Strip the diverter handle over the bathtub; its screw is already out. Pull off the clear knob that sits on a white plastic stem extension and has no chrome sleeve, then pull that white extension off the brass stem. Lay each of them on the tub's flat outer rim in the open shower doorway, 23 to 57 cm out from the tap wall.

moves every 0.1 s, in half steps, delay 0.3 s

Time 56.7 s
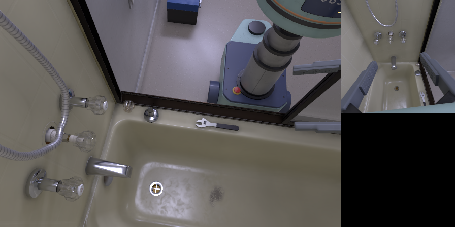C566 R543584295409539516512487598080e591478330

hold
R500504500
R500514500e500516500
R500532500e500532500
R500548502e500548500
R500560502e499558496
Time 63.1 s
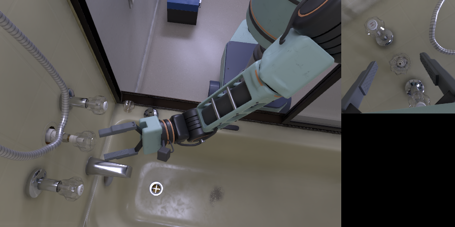C566 R453640293406482472506408538080e558570321

R461498507e472510517
R471500507
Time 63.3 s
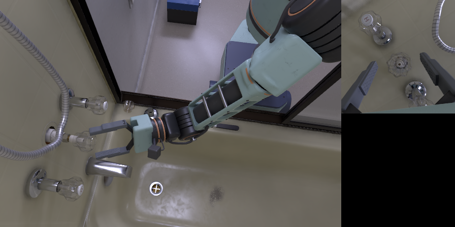C566 R449640293406482472506408538080e557571322

R484498503
R492498501
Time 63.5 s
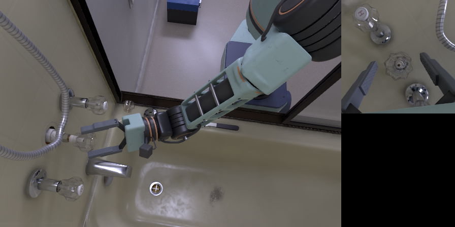C566 R444640294406482472506408538080e552573325

hold
R500500500500500500460
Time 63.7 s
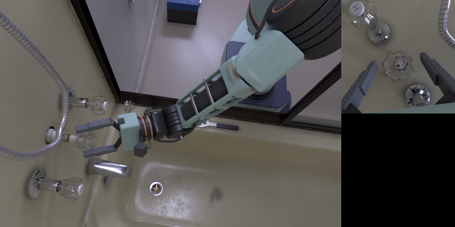C566 R442640294406482472506408538080e552573325

R500500502500500500460
R500500502500500500460
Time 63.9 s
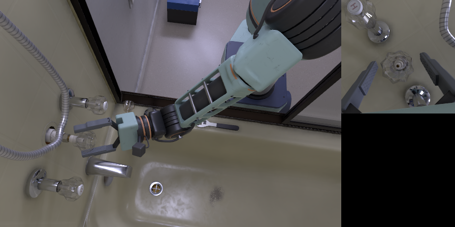C566 R441640294406482472506408538080e551573326

R500500502500500500460
R500498500500500500460
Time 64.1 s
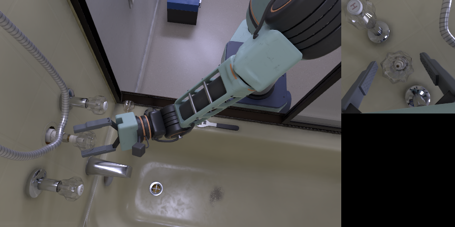C566 R441640294406482472506408538080e551573326

R500498500500500500490
R500498500500500500490
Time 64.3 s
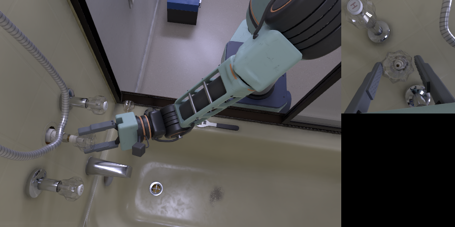C566 R441640294406482471506408538049e551574326

R500498500500500500490
hold
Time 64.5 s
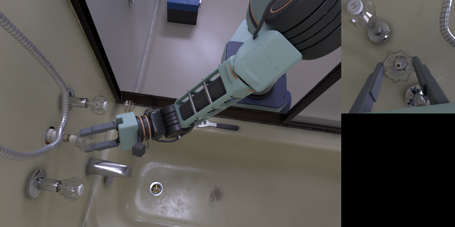C566 R441640294406482472507408538049e551574326

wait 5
R500496500
hold
hold
R508496499
R514496498
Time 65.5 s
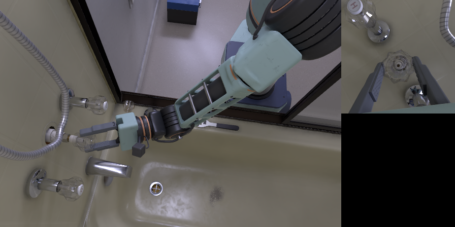C566 R441640294406482472507408538049e551574326

R524496496
R532498497
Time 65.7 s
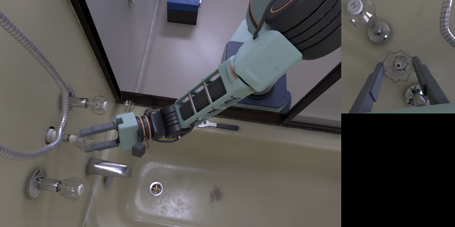C566 R441640294406482472507408538049e551574326

R534498496
R538500496
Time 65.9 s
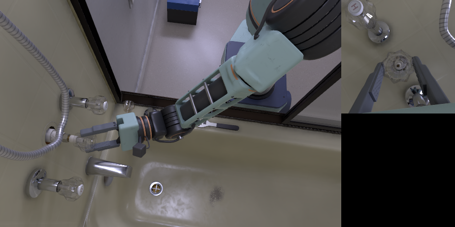C566 R443640294406482472506408538049e552573325

R539498493
R534498494
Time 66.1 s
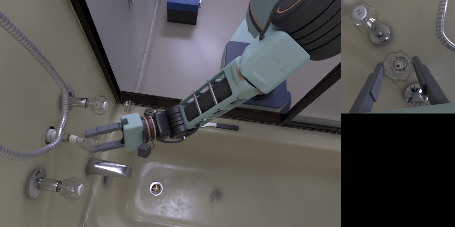C566 R445639294406482472506408538049e553572324

R524498496
hold
